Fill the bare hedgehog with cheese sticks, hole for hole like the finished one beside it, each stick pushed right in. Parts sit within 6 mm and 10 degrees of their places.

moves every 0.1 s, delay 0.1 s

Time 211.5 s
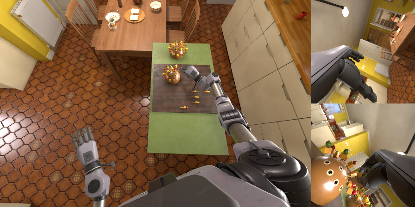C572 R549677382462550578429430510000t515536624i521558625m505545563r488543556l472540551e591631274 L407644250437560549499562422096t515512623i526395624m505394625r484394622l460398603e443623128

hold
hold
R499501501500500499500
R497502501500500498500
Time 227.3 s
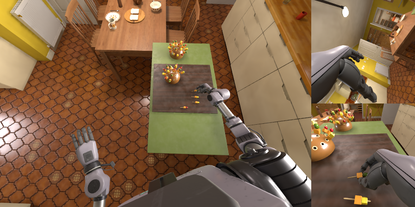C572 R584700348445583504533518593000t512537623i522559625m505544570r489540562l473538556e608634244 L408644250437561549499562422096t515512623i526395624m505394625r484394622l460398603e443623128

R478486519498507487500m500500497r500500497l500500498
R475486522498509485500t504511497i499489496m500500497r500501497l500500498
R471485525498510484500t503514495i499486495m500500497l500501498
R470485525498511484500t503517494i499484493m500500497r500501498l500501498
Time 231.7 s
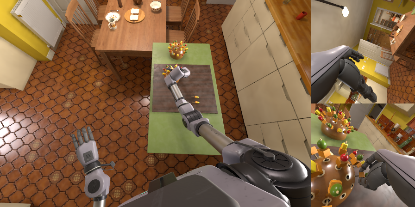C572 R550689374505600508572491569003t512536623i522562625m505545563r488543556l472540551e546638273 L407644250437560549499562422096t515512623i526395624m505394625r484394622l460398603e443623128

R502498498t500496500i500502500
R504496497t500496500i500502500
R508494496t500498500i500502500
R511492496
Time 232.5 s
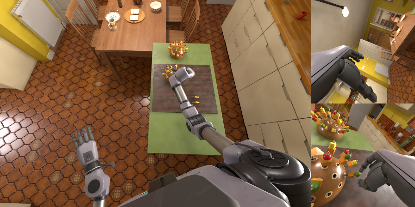C572 R559685368499600510571493570009t513530623i522565625m505544566r488542559l472539553e558644263 L407644250437561549499562422096t515512623i526395624m505394625r484394622l460398603e443623127

R528506464504492512500m500500506r500499505
R527508462504491513500t501498500i500501500m500500504r500500504l500500503
R528510459504490514500l500500502
R528512457503490515500m500500502
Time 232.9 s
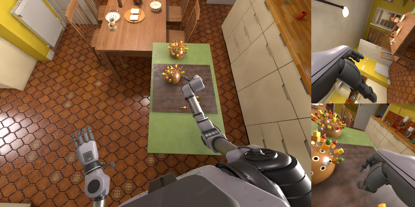C572 R570687353480597515562501578014t515526624i522567626m505543573r489540565l473538558e584646242 L407644250437561549499562422096t515512623i526395624m505394625r484394622l460398603e443622128

R526512458502490515500
R525512459501489515500
R524512461500490514500
R521510466500491512500
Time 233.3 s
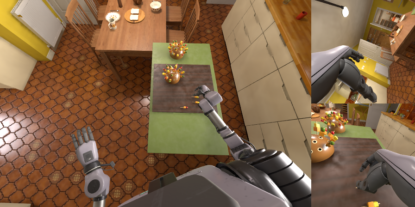C572 R580692334458590513548510587015t515525624i522567626m505543574r489540566l473538559e613631227 L408644250437561549499562422096t515512623i526395624m505394625r484394622l460398603e443622127

R518509470500492511500
R516508475500494510500
R511505484500496506500
hold
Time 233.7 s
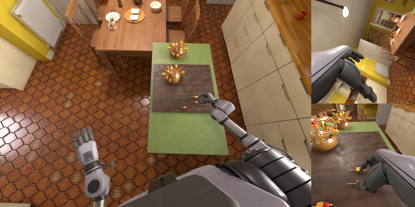C572 R586696322443582507536517592015t515525624i522567626m505543574r489540566l473538559e626618223 L408644250437561549499562422096t515512623i526395624m505394625r484394622l460398603e443622128

R500501499500500501500
hold
hold
R498507501499501499500
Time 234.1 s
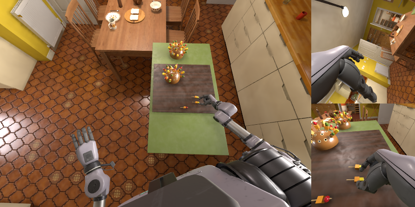C572 R587696321442581507536517592015t515525624i522567626m505543574r489540566l473538559e626618223 L407644250437561549499562422096t515512623i526395624m505394625r484394622l460398603e443623128

R496514501
R493515500
R494512500t500501500i500498500
R496507501t500504500i499495500
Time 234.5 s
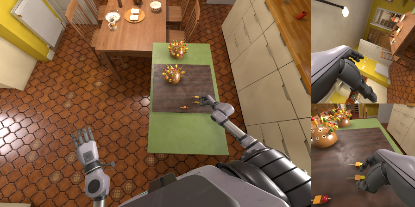C572 R585701321443582507536518591015t515525624i522567626m505543574r489540566l473538559e620625222 L408644250437560549499562422096t515512623i526395624m505394625r484394622l460398603e443623128

R499504500i499495500
R501502500t500504500i499494500
Rt500503501i499494500
R500501500t500503501i499494500
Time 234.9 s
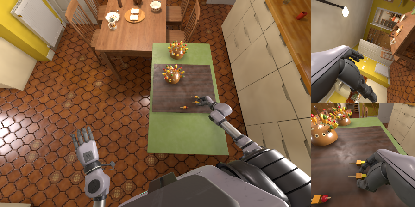C572 R584703321443582507537518591007t515530624i522561626m505543574r489540566l473538559e619626222 L408644250437560549499562422096t515512623i526395624m505394625r484394622l460398603e443623128

R500502500t500504500i499494500
R500501500t501506498i500494498
R499499500t502516495i499486494m500500497r500500498l500500498
R499495500t503525490i498477488r500500497
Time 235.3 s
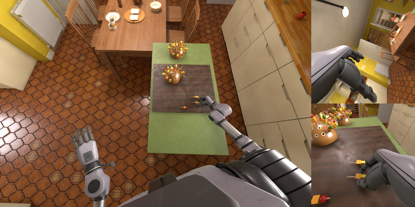C572 R584703321443582507537518591004t515531625i521557626m505543574r489540566l473538559e619626222 L407644250437560549499562422096t515512623i526395624m505394625r484394622l460398603e443623128

R499491500500500499500t503527489i498475487m500500497l500500497
R497489504502499495500t505527489i498474487m500500497r500500497
R492489507505498491500m500500497r500500497l500500498
R486490511507498488500t508525490m500500497l500500498
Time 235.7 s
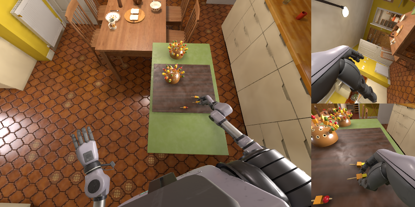C572 R583699322447584508536514592000t511534623i521556625m505543570r489540562l473538556e618626221 L408644250437561549499562422096t515512623i526395624m505394625r484394622l460398603e443623128

R483490514508498486500m500500497r500500497l500500498
R481489516509498485500
R481489517510499484500t508525490i498474486m500500497r500501497l500501498
R480490519511499484500
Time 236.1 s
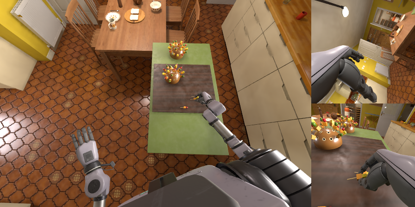C572 R577695329466592518535494594001t512534623i521556626m505543567r488540559l473538554e604637220 L408644250437560549499562422096t515512623i526395624m505394625r484394622l460398603e443623128

R478491520511498485500m500500497r500501498l500501498
R478490521510498484500
R478489522510498484500
R478489523510497484500t509525490m500501499r500501499l500501499
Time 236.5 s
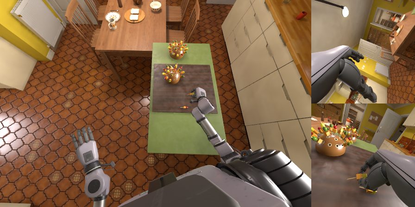C572 R568690338488594532528472592001t512534624i521556625m505543564r488542556l473539552e586646222 L408644250437560549499562422096t515512623i526395624m505394625r484394622l460398603e443623128

R478490523510497484500
R478490523510497484500
R478490523510497484500
R479490522510497483500
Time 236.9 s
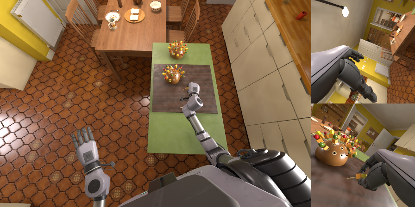C572 R559686349509589546515453587001t513534624i521556625m505544563r488543556l472540551e572650229 L407644250437560549499562422096t515512623i526395624m505394625r484394622l460398603e443623128

R480490521509497483500
R480491521509497484500
R481492520509497484500
R482493519509497483500
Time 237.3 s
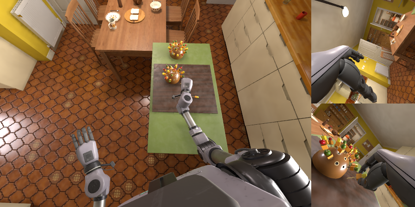C572 R551681359528577558498440580002t513534624i521556625m505544563r488543555l472540551e564650237 L407644250437560549499562422096t515512623i526395624m505394625r484394622l460398603e443623128

R483493518509498484500
R485494517509498485500
R487496514508498486500
R490497511508498488500
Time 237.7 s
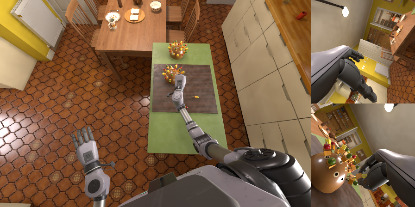C572 R544678367543560568480433572002t513534624i521556625m505544563r488543555l472540551e560649245 L407644250437560549499562422096t515512623i526395624m505394625r484394622l460398603e443623128

R492498509507498491500
R496499505504499495500t509526489m500501500l500501500
hold
hold
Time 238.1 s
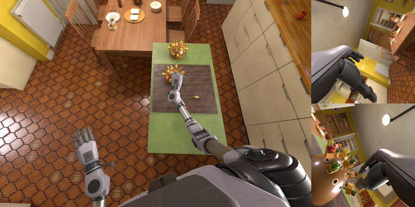C572 R542677370548549573472430566002t514533624i521556625m505545563r488543555l472540551e560649248 L407644250437560549499562422096t515512623i526395624m505394625r484394622l460398603e443623128

R499499502502500502500
R498499504505500504500
R498500503
R499503502
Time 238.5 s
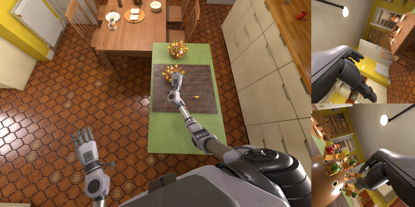C572 R541677371547547575474427563003t516533624i521556625m505545563r488543555l472540551e559648250 L407644250437560549499562422096t515512623i526395624m505394625r484394622l460398603e443623128

R499505502t505526489
R498506502
hold
R499505500
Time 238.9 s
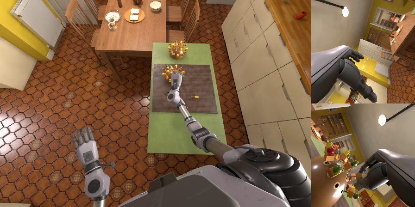C572 R541678372547547575474426562002t514534624i521557626m505545563r488543555l472540551e559648251 L408644250437561549499562422096t515512623i526395624m505394625r484394622l460398603e443623128

R499505500
hold
R499504500
R500501499
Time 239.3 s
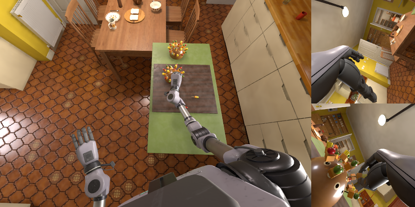C572 R541678372547547575474426562002t514534624i521557626m505545563r488543555l472540551e559648251 L408644250437561549499562422096t515512623i526395624m505394625r484394622l460398603e443623128

R501498497
R503492496
R505487495500500500500
R505486494
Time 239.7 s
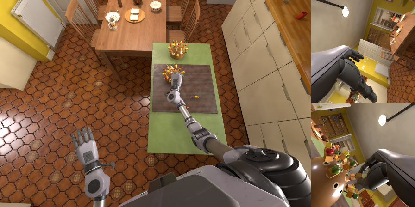C572 R542675371547547575474426563002t515534624i521556626m505545563r488543555l472540551e560649248 L407643250437561549499562422096t515512623i526395624m505394625r484394622l460398603e443622128

R503488494
R502492497
hold
hold
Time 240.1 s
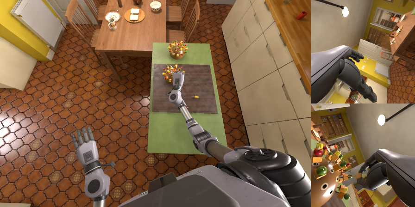C572 R543671369546547575474426563002t515534624i521556626m505545563r488543555l472540551e561649246 L407644250437561549499562422096t515512623i526395624m505394625r484394622l460398603e443623128

hold
R503501496497500504500
R507502492494500508500
R511503488492501511500
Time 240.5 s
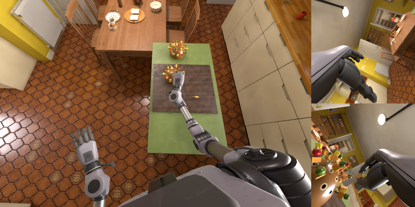C572 R544671368544551573477427565002t515534624i521556626m505545563r488543555l472540551e562649243 L407644250437560549499562422096t515512623i526395624m505394625r484394622l460398603e443623128

R514504486491501513500
R515506485491501514500
R517507483491502515500
R519509481491503516500
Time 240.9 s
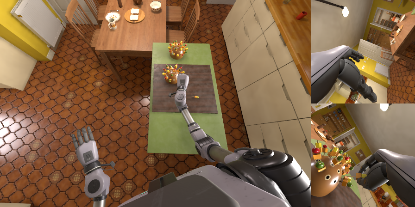C572 R550674361533569565492434574002t515534624i521556626m505545563r488543555l472540551e566650236 L408644250437561549499562422096t515512623i526395624m505394625r484394622l460398603e443623128

R520510480491503516500
R521511479490503516500
R521511479490503516500
R520512479490503516500
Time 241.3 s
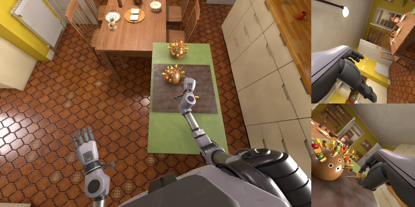C572 R558679352516583553510445583002t515534624i521556626m505545563r488543555l472540551e572650228 L408644250437561549499562422096t515512623i526395624m505394625r484394622l460398603e443622128

R521513478490503516500t505525490
R521513478490503516500
R521513479489503515500
R521513479489503515500
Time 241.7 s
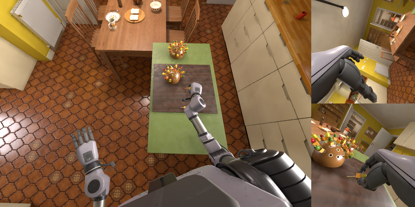C572 R566685342496592540525463589002t515534624i521556626m505545563r488543555l472540551e585646222 L407644250437561549499562422096t515512623i526395624m505394625r484394622l460398603e443622128

R520512479489502515500
R520512480489502516500
R520511481490502516500
R519510482490502516500
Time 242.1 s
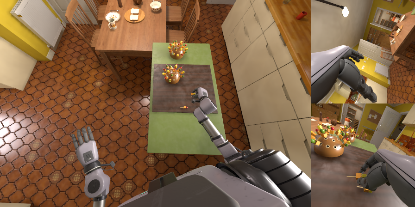C572 R574690332475594525534485593002t515534624i521556626m505545563r488543555l472540551e603638219 L407644250437561549499562422096t515512623i526395624m505394625r484394622l460398603e443622128

R519509483490502516500
R517507485491502515500
R516506486491501514500
R513505489493501513500
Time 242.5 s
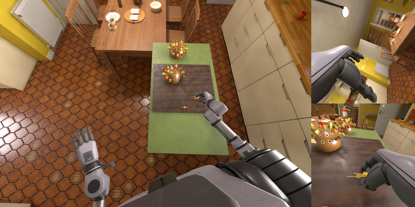C572 R581694324454588513538506592002t515534624i521556626m505545563r488543555l472540551e619625221 L408644250437561549499562422096t515512623i526395624m505394625r484394622l460398603e443622128

R511505492495501511500
R506511495497500506500
R502517498
R499517500
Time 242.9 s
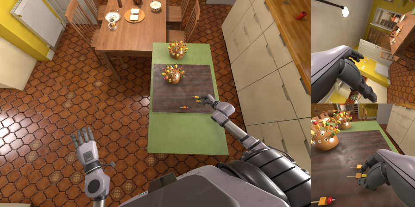C572 R584698321443582508537517591002t515534624i521556626m505545563r488543555l472540551e622623222 L408644250437561549499562422096t515512623i526395624m505394625r484394622l460398603e443623128

R499515500
R500508500
hold
hold
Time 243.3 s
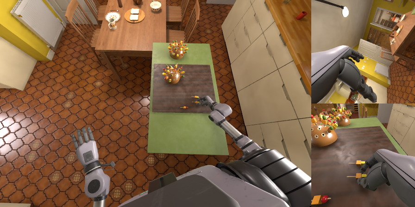C572 R584703321443582508537517591002t515534624i521556626m505545563r488543555l472540551e619626221 L408644250437560549499562422096t515512623i526395624m505394625r484394622l460398603e443623128

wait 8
Rt503513496i499485494
Rt501500500i500499500
Rt500499500i500501500
hold
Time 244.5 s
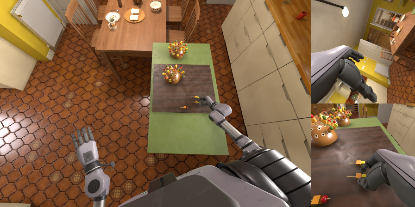C572 R584703321443582508537517591005t515532624i521558626m505545563r488543555l472540551e619626221 L407644250437560549499562422096t515512623i526395624m505394625r484394622l460398603e443623128

Rt500500499i500500499
Ri500500499
Rt500496500i500505500m500500501r500500501
Rt500492500i501510500m500499505r500498505l500498504
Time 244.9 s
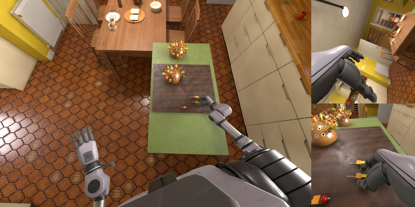C572 R584703321443582508537517591007t515530624i522559625m505545563r488543555l472540551e619626221 L407644250437560549499562422096t515512623i526395624m505394625r484394622l460398603e443623128

Rm500500506r500499505l501497506
Rt500497501i500504500m500500506r500499505
Rt500501501m500500505r500499506l500499504
Rm500499505l500500503
